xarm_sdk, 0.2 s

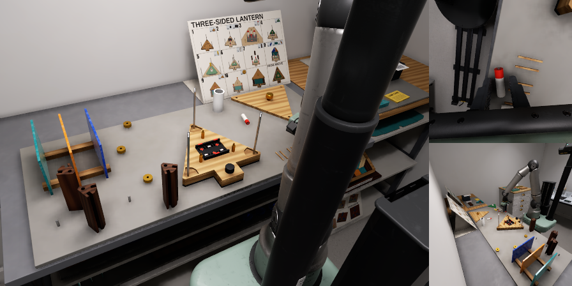R 290 -246 31, 0 0 -100, 95 30 0, 28. Base. Camera -210 366 660, 66 -40 -63, -48 -88 6
arm.set_servo_cartesian([289.7, -245.7, 30.7, 179.8, 0.1, 107.7])
arm.set_gripper_position(220)
base.move(0.0, 0.0, 0.0)

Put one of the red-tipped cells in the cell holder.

arm.set_servo_cartesian([289.7, -245.7, 28.6, 179.7, 0.2, 107.7])
base.move(0.0, -0.3, 0.0)
